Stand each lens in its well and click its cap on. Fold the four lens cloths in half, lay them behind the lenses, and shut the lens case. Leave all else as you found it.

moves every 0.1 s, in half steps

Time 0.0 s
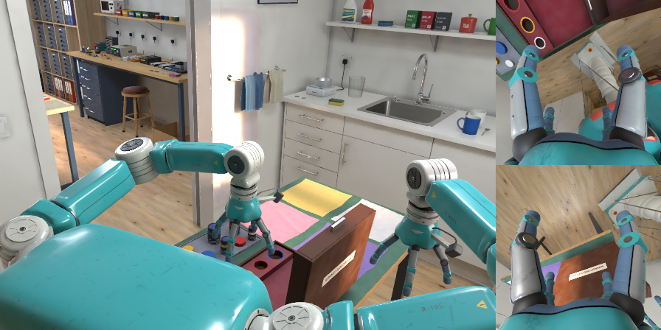C524 R588628423500600501409500540126t500427623i572500623m500572623r428500623e596589351 L500634452500600500592500460126t500573623i573500623m500427623r427500623e435596479

R499498498 L499498498
R494492499500496500500 L488496499500496500500e491494504
R489482502500492500500 L473492502500488500500e471476510
R480470506500486500500 L454488503500482500500e456470514
R473462508500480500500 L437486504500476500500
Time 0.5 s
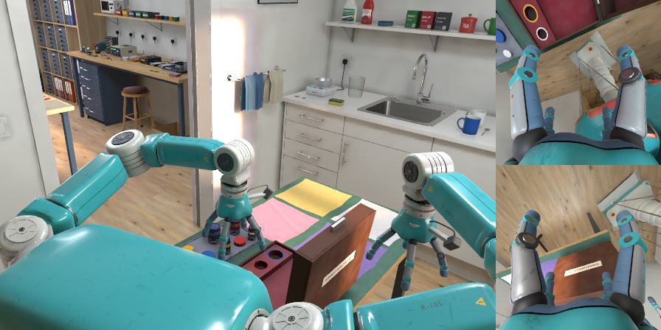C524 R585624424500600501406500533126t500427623i572500623m500572623r428500623e596588353 L493633452500600500595500469126t500573623i573500623m500427623r427500623e430592481

R471464508498478500500 L433486507500470500500
R470468507500478500500 L434486509500468500500
R470476507500478500500 L440490510500470502500
R470486507500478500500 L447492514500472502500
R469494509500478500500 L451492517500470502500
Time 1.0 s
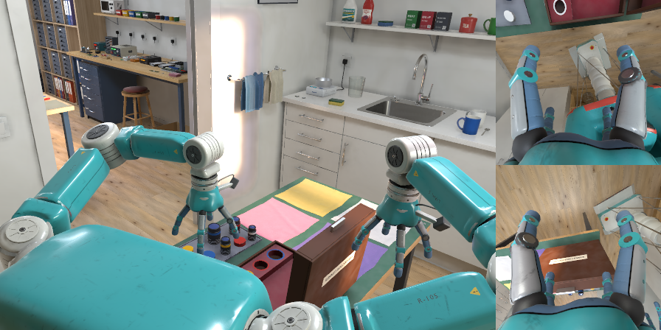C524 R577618426500600500401500512126t500427623i572500623m500572623r428500623e595586358 L477631456500600500600500497126t500573623i573500623m500427623r427500623e414589486

R467496509500478500500 L452492520500470500500
R468496507500478500500 L452494520500470500500
R468498507500480500500 L455494518500470500500
R468498507500480502500 L457494518500470500500
R468498507500478502500 L457494518500472500500
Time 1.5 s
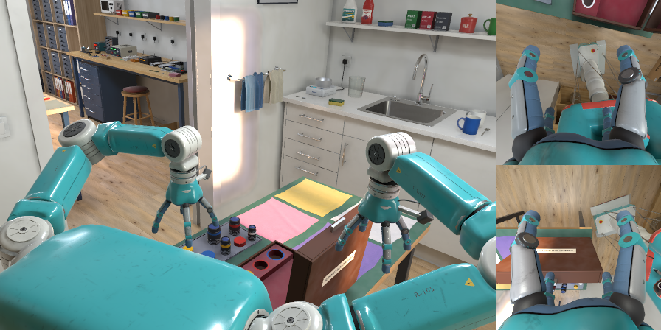C524 R568618429500600500400500492126t500427623i572500623m500572623r428500623e595585363 L464630461500600500597500526126t500573623i573500623m500427623r427500623e400588488

R468498507500478500500 L457494518500472502500
R468498507500480500500 L457494517500470502500
R465498508500480500500 L459494517500470500500
R465496508500480500500 L459496515500470500500
R465496508502480500500 L461496516500470500500
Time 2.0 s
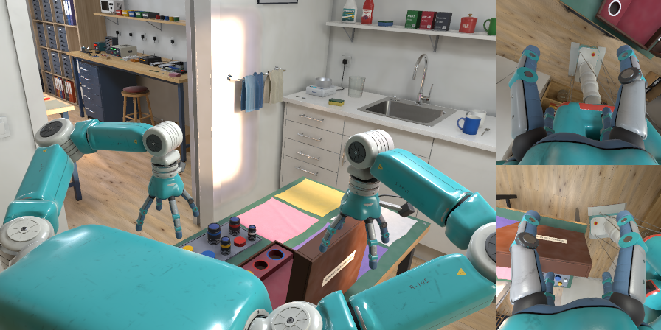C524 R559618431500600500404500473126t500427623i572500623m500572623r428500623e594585370 L453629466500600500585500552126t500573623i573500623m500427623r427500623e386588487

R466496506502480500500 L463496516502472500500
R466498506500480500500e493490521 L464494514502472500500
R466498506500478500500 L466494513500470500500
R466498506500480500500 L468496513500470500500
R465498508500480500500 L468498513500470502500
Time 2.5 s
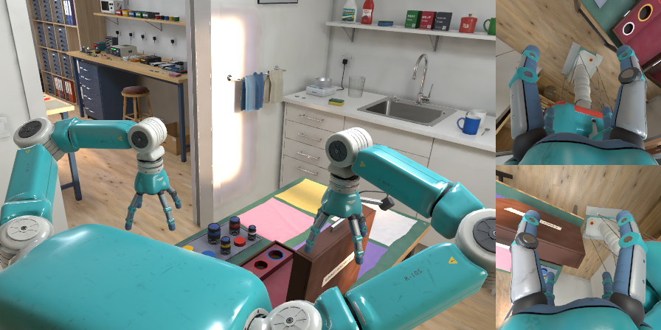C524 R550618433500600500411500454126t500427623i572500623m500572623r428500623e592583376 L444628470500600500567500574126t500573623i573500623m500427623r427500623e375587484

R463496508500480500500 L471498512500470502500
R463496508500480502500 L471496510500470500500
R468498505500484502500 L478496507500474500500
R477498503500488500500 L485498505500482500500
R487498501 L491498502500490500500
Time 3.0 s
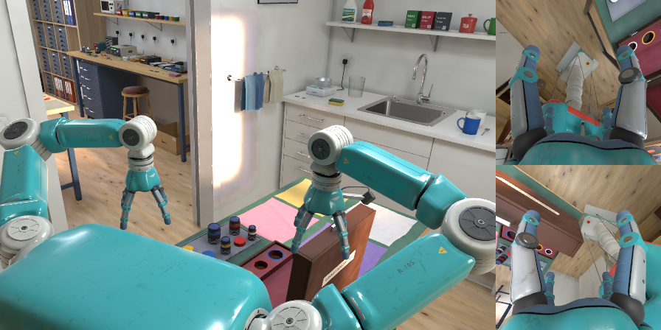C524 R542618435500600500419500441126t500427623i572500623m500572623r428500623e590582383 L438628473500600500549500587126t500573623i573500623m500427623r427500623e368587481

R496498501502498500500
hold
R500498498500500500500
hold
hold
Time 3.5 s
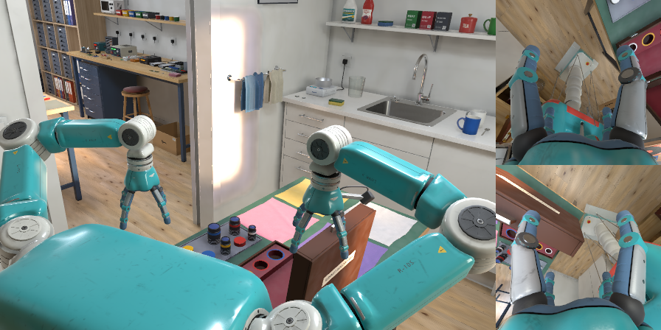C524 R541618435500600500419500441126t500427623i572500623m500572623r428500623e589582383 L438628473500600500548500588126t500573623i573500623m500427623r427500623e367587481

R499496498
R499494496 L499494498
hold
hold
hold
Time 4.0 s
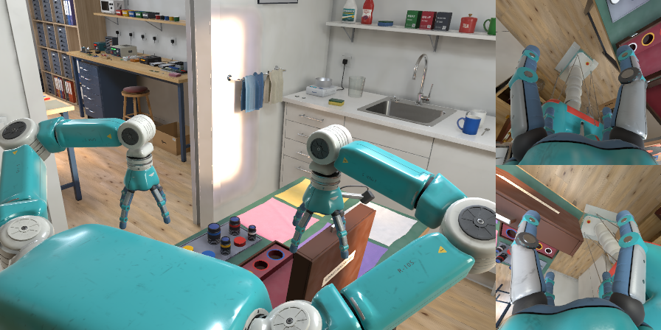C524 R541618435500600500419500441126t500427623i572500623m500572623r428500623e589582383 L438628473500600500548500587126t500573623i573500623m500427623r427500623e367586481

L521498497
L545498494
L568498491
L583498489e586488518
L590498486
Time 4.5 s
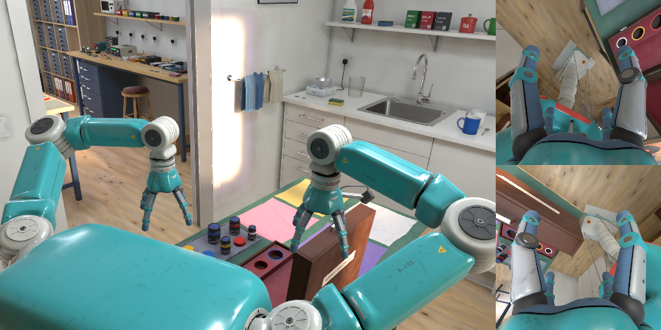C524 R541618435500600500419500441126t500427623i572500623m500572623r428500623e589582383 L451628472500600500548501587126t500573623i573500623m500427623r427500623e381585485

L590498486
L589498488
L589496488
L589498488
L585498487
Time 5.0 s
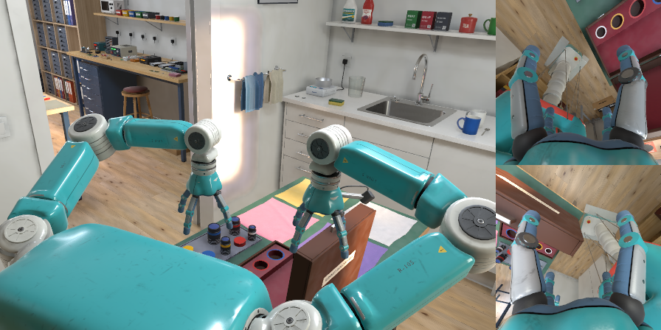C524 R541618435500600500419500441126t500427623i572500623m500572623r428500623e589582383 L479628468500600499548501588126t500573623i573500623m500427623r427500623e407584486

L566498491
L545498494
L522498495
hold
hold
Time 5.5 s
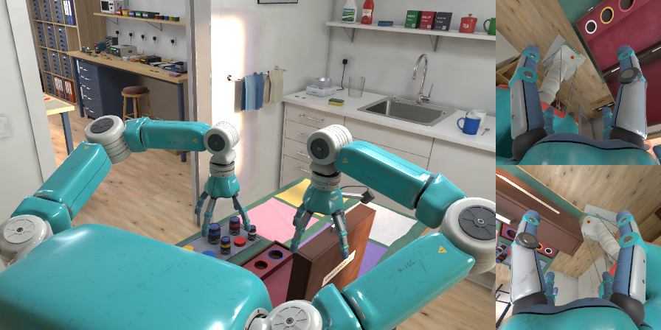C524 R541618435500600500419500441126t500427623i572500623m500572623r428500623e589582383 L487628467500600500548500587126t500573623i573500623m500427623r427500623e418584483

L498496500
hold
B500500504
B500500512
B500500523
